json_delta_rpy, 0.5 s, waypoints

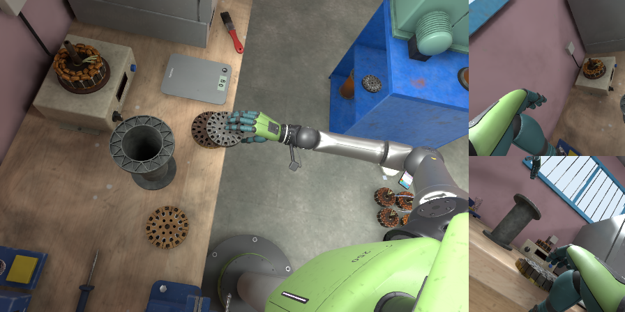R 518 -132 24, 55 59 -59, 40 44 81, 90, tips 15 -8 124, 21 96 125, 4 97 125, -12 98 121, -28 98 106. L 521 381 478, 0 0 -100, -98 -19 0, 96, tips 15 12 123, 21 -106 124, 4 -106 125, -13 -107 122, -28 -104 102. Camera 259 174 823, 23 -30 -93, -55 -82 13

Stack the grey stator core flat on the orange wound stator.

{"right": {"position": {"x": 1.5, "y": -3.3, "z": -0.3}, "rotation": {"roll": 9.8, "pitch": -8.9, "yaw": -0.7}, "grip": 0.58, "thumb": {"thumb_x": 0.1, "thumb_y": 18.9, "thumb_z": 0.6}, "index": {"index_x": -0.1, "index_y": -16.4, "index_z": -0.1}, "middle": {"middle_x": 0.0, "middle_y": -17.0, "middle_z": -0.1}, "ring": {"ring_x": -0.7, "ring_y": -17.8, "ring_z": 0.1}, "little": {"little_x": 0.4, "little_y": -14.3, "little_z": 3.3}}, "left": {"position": {"x": 0.1, "y": 0.0, "z": 0.0}, "rotation": {"roll": 0.1, "pitch": 0.0, "yaw": 0.0}}}
